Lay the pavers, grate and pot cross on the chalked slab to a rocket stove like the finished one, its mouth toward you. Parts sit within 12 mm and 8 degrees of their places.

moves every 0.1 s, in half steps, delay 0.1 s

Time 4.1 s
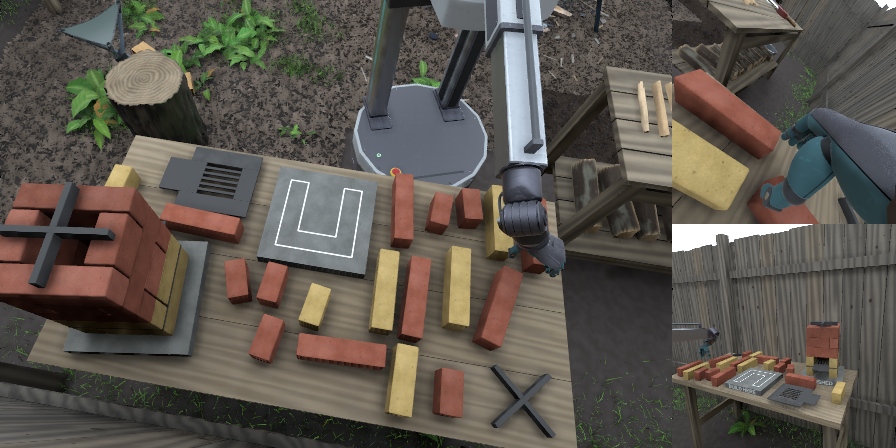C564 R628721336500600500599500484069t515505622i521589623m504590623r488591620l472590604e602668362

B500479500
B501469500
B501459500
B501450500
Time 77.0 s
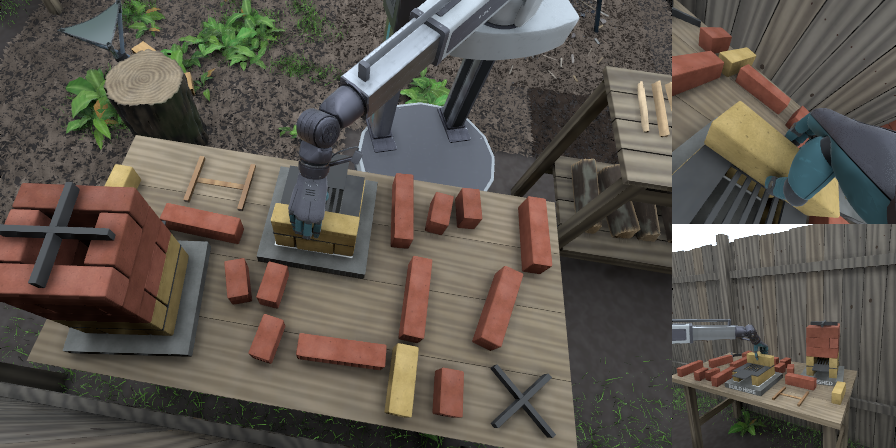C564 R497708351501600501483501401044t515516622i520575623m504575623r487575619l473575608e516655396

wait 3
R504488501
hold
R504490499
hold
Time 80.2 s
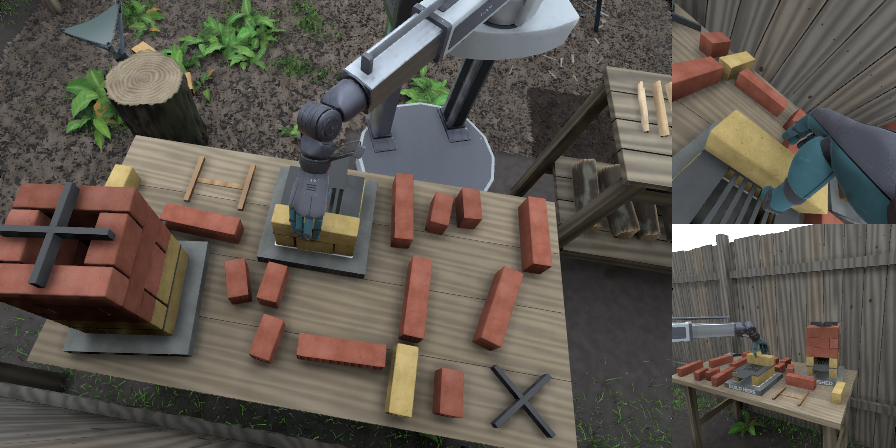C564 R498701351501600501483501401072t514504622i521590623m504592623r488592619l472591604e517650396

R562456474500528500500t500501500i500499500m500498500r500499500
R580478469500536500500t500504500i500497501m500498500
R584504468500538500500t500494500i500503500
R582518469500536500500
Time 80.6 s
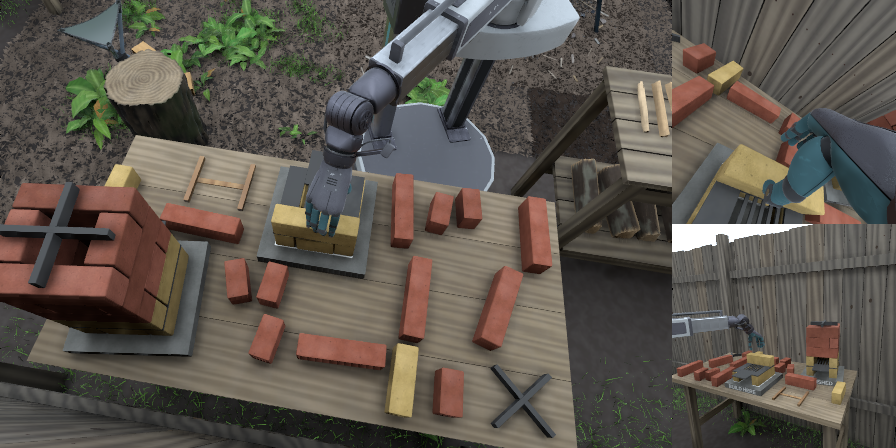C564 R510691346501600501464501407064t515509622i521587623m504589623r488590619l472591604e532642392

R580524469500536500500
R580528467499538502500
R582528467499538502500
R580526469500536500500
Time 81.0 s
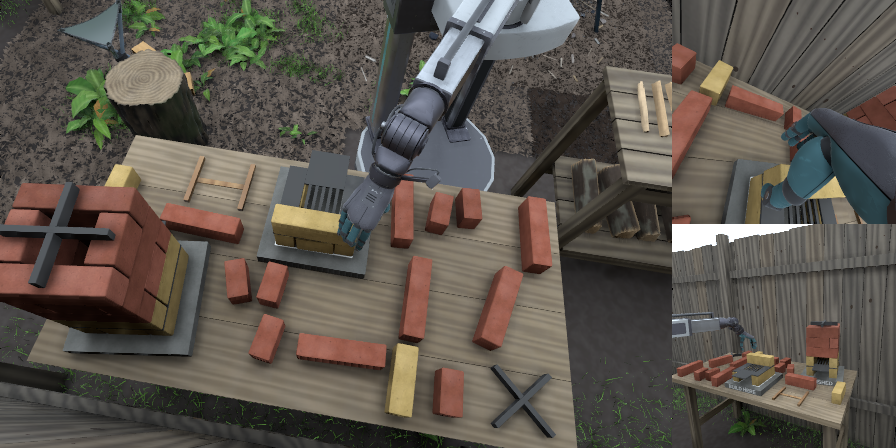C564 R528697339501600500439501420068t515506622i521589623m504589623r488590619l472591604e554646385

R580528469500536500500
R582528467500538500500
R582528467500538500500
R580528469500538500500
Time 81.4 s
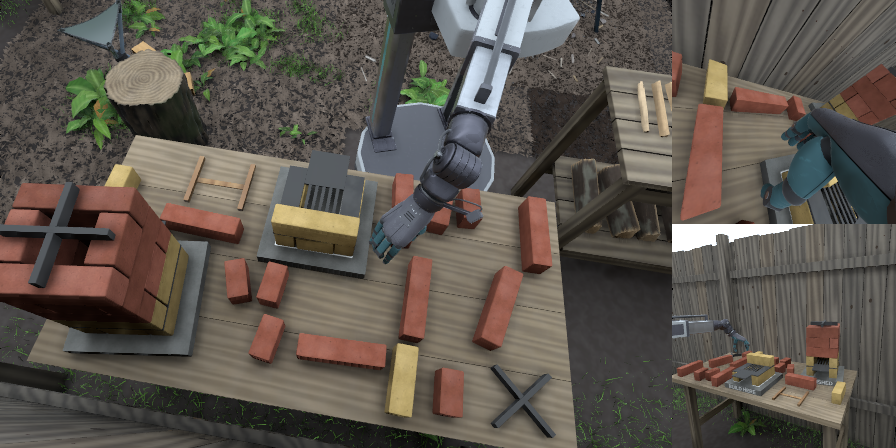C564 R546703333500600500420500441069t515506622i521589623m504589623r488590619l472591604e575651376

R580528469500538500500
R582528467500538500500
R580528467501536498500
R580528469501536498500
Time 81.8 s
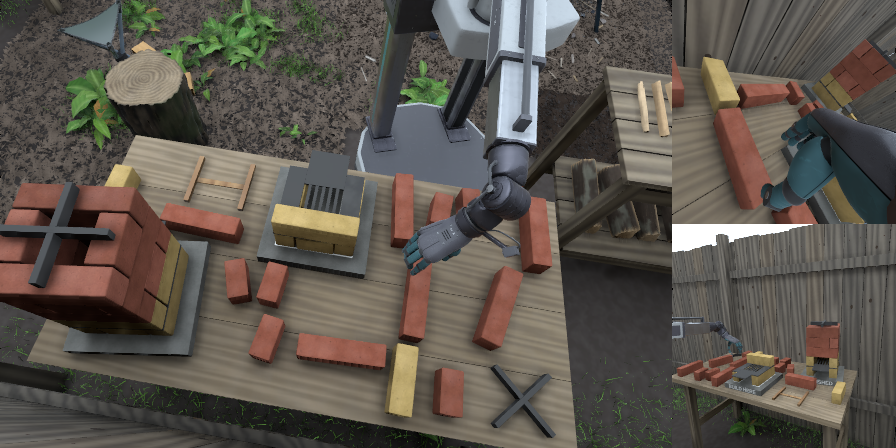C564 R564709326500600500406500467069t515506622i521589623m504589623r488590619l472591604e594657363

R580526469500536500500
R580528467500538500500
R578528468500536500500
R573526471501532498500
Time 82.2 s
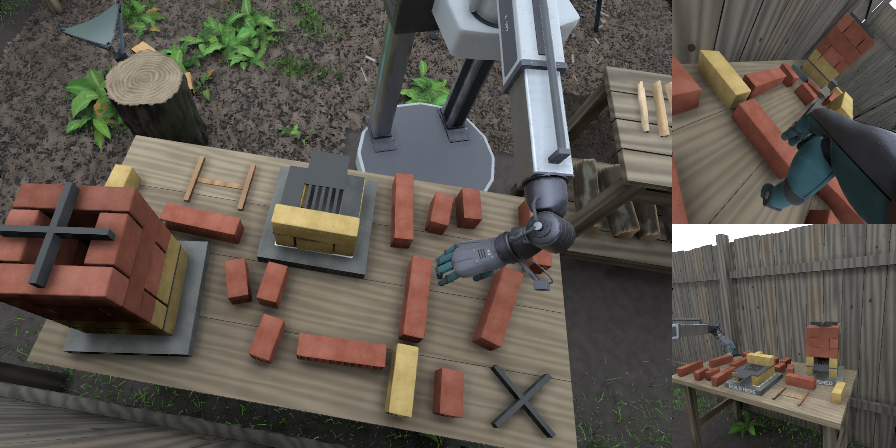C564 R582715319500600499400500495069t515506622i521589623m504589623r488590619l472591604e611662349

R561520476501528498500
R545514482501522498500
R531510488500514500500
R516506494500506500500
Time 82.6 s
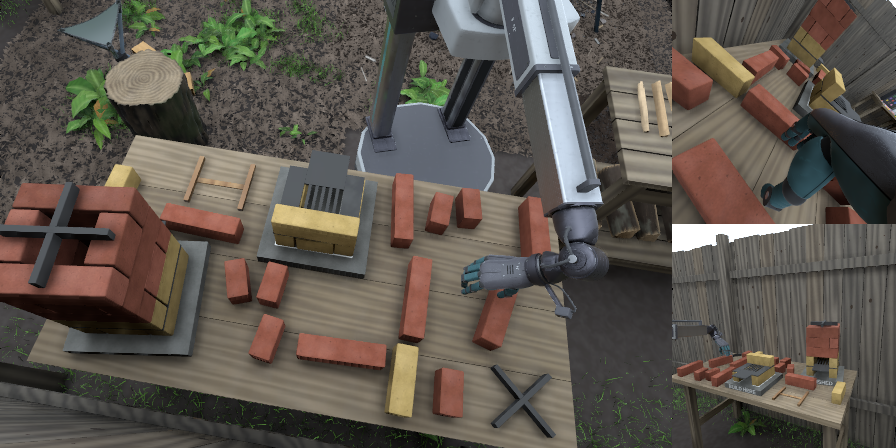C564 R595720314500600499401500517069t515506622i521589623m504589623r488590619l472591604e623666338

R505502497
hold
hold
hold
hold
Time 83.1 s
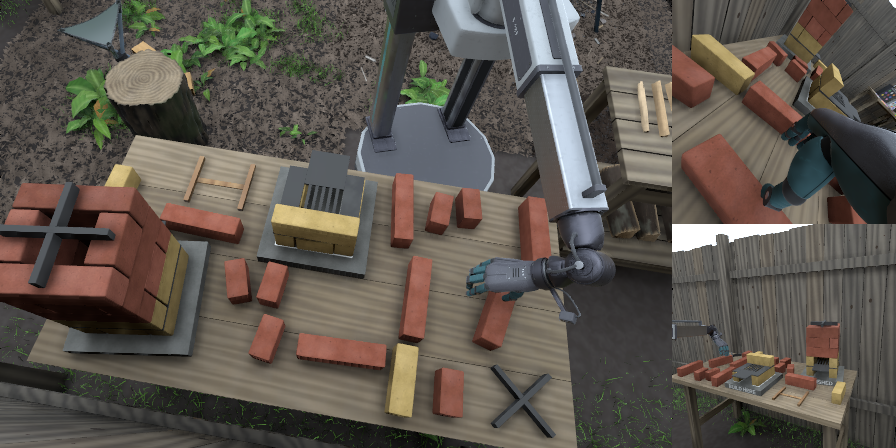C564 R598720313500600499402500519069t515506622i521589623m504589623r488590619l472591604e625667337

R498500499
hold
R498500499
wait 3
B503495500
B509485500
B516474500
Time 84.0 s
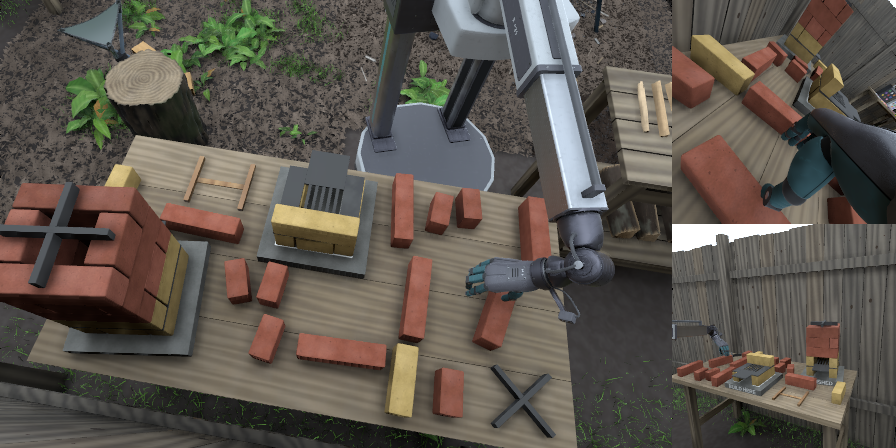C564 R597720313500600499402500519069t515506622i521589623m504589623r488590619l472591604e624667336

B521465500
R497504497 B525458500
B529452500
B532448501
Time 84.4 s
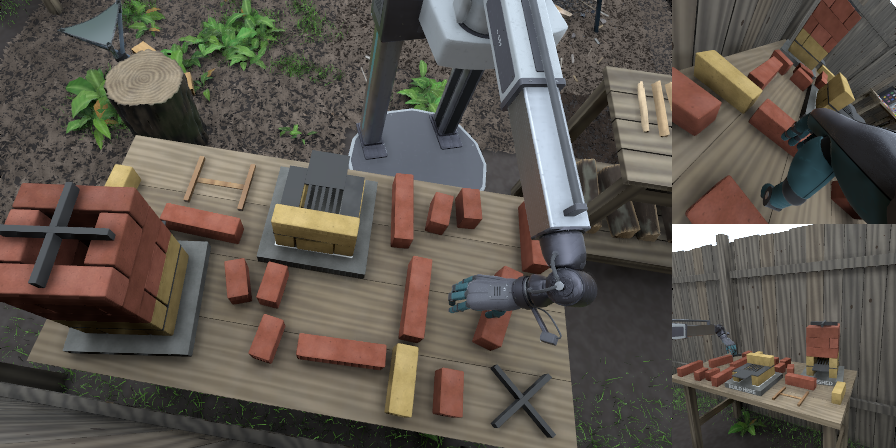C564 R584721301500600499402500519069t515506622i521589623m504589623r488590619l472591604e611667325

B533446501
B531448500
B530449500
B527454500
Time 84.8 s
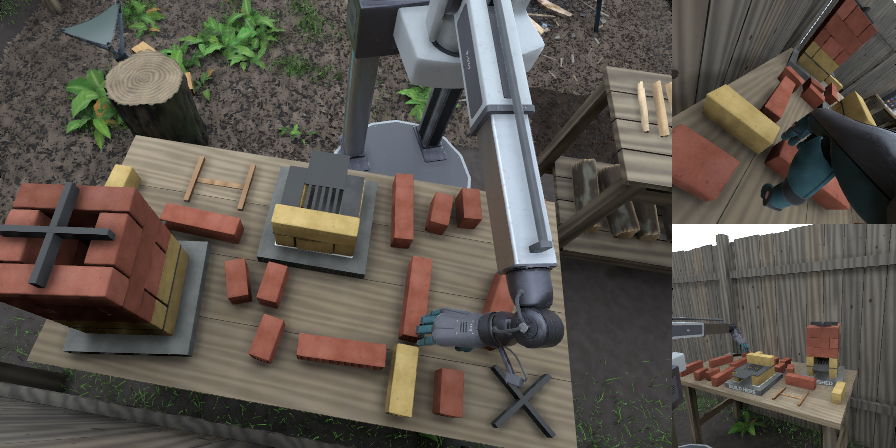C564 R564721283500600499402500519069t515506622i521589623m504589623r488590619l472591604e591667306

B524461500
B519470500
B512480500
B505491500
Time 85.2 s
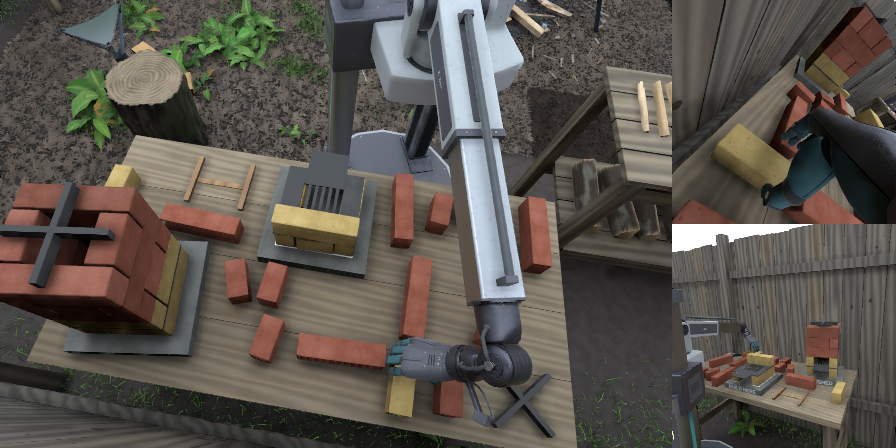C564 R548721269500600500402500519069t515506622i521589623m504589623r488590619l472591604e576667293

hold
hold
hold
hold
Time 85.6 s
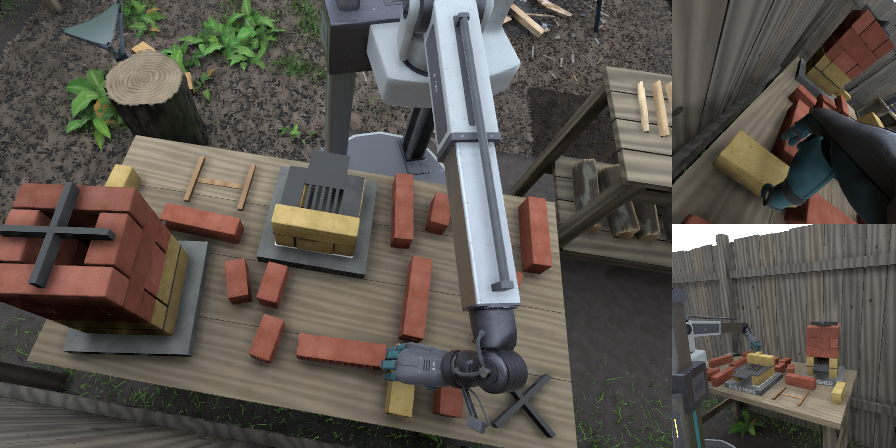C564 R547721268500600499402500519069t515506622i521589623m504589623r488590619l472591604e574667291

R504512495t500503499i500498500m500498499r500498500l500498501
R506522493t500505499m500499499r500497500l500497501
R506526493t500512499i500495501m500497500
R504526495502500501500t500501500i500498500m500499500
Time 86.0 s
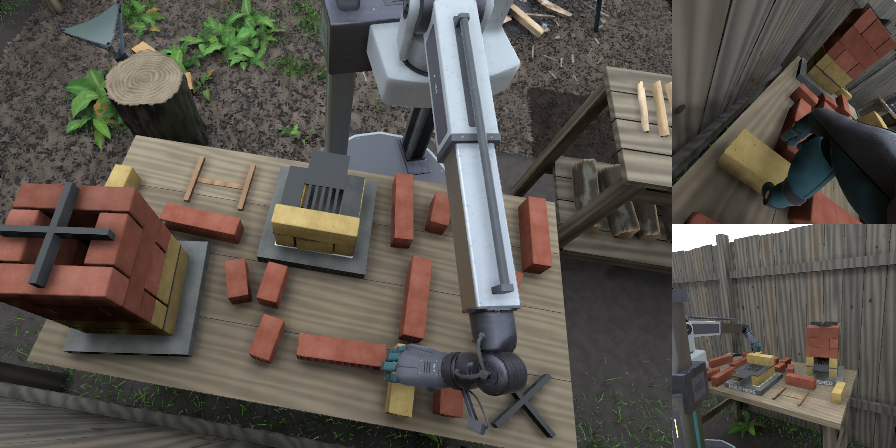C564 R548723267500600499402500519064t515508622i521587623m504588622r488589619l472589604e575669290

R501524496t500505500i500495500m500497500
R501524498t500495500i500502499m499500500l500501500
R500524500t500496500m500501500l501500500
R500524500i500503500m500501500l500499500
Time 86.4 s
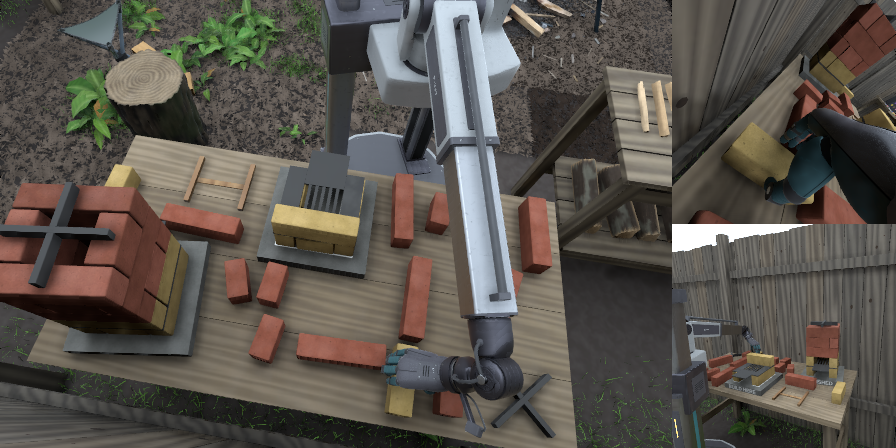C564 R548729266500600500402500519056t515513622i521583623m504586622r488587619l472588605e575674289

R500522500l500499500
R500520500
R498514499
R498510499
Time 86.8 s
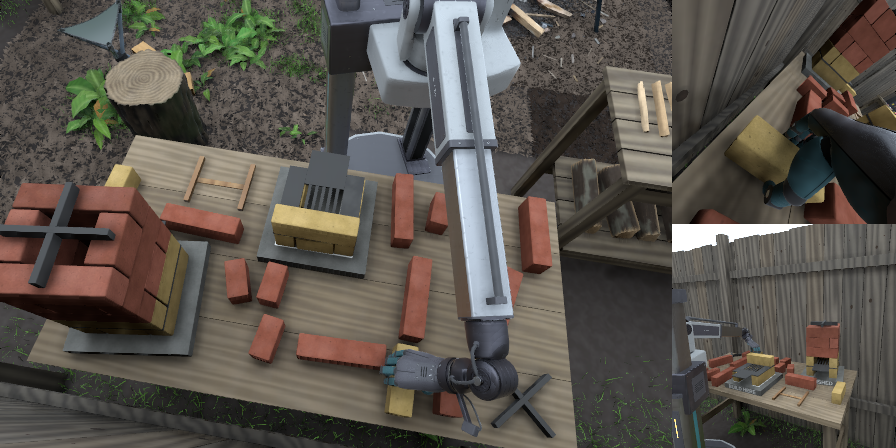C564 R548734266500600500402499519063t515509622i521587623m504587623r488586619l472587605e576679289

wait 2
Rr500503500
hold
R498502499499500498500t500501500i500499500m500498500r500499500l500505499
R496504501t500504500i500501500m500495500r500496500l500502500
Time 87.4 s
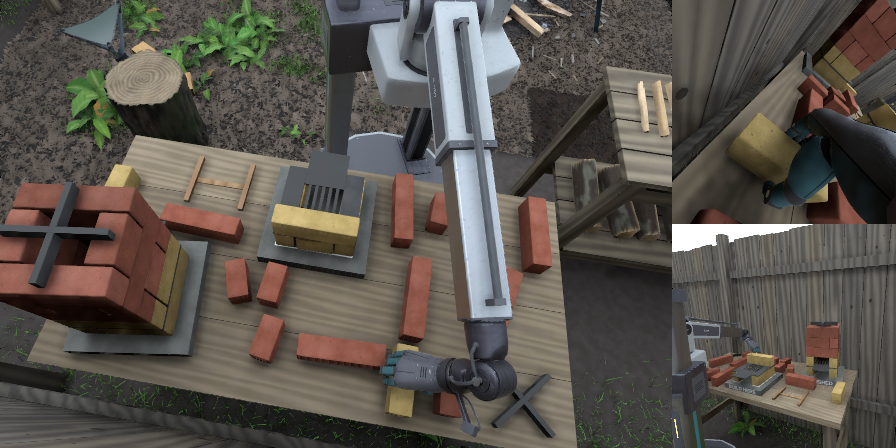C564 R548735266499600500402499519063t515509622i521587623m504587623r488585620l472587604e576680289

R493506502r500495500
R494506500501500498500t500504500m500495500r500495500l500497501
Ri500501500m500495500r500501500l500496501
R498502499m500495500
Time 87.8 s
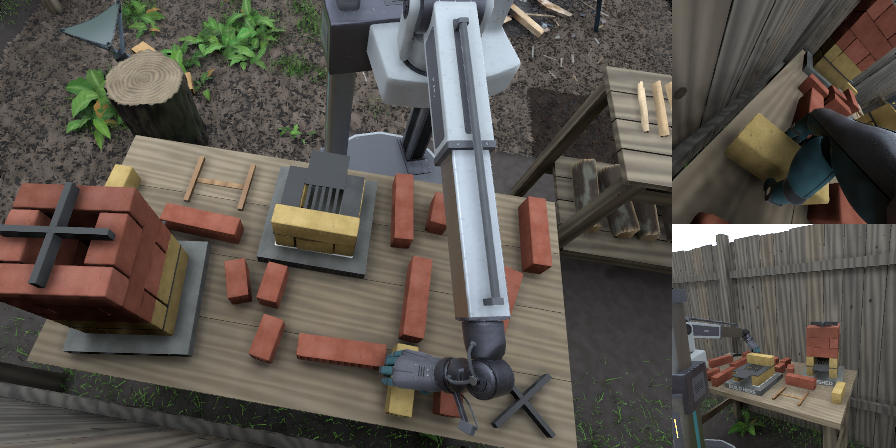C564 R548735266500600500402500520057t515513622i521588623m504582623r488579620l472588605e575680289

Rt500502500m500499500
Rt500502500m500501500l500501500
Rt500502500l500501500
Rt500502500
Rt500502500l500497501
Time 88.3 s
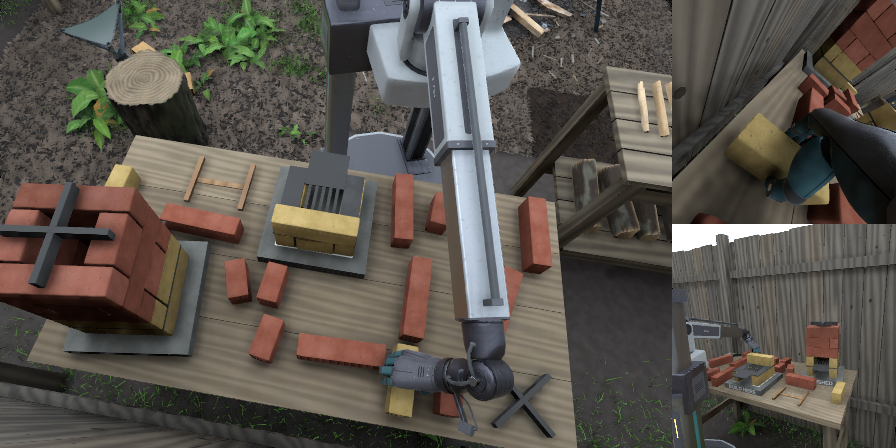C564 R548735266500600500402500520054t515516622i521588623m504581623r488579620l472586605e575680289

Rl500496501
Rl500496501
Rl500496501
Rt500502500i500498501m500498500r500499500l500499500
Rt501515497i500491501m500495499r500498500
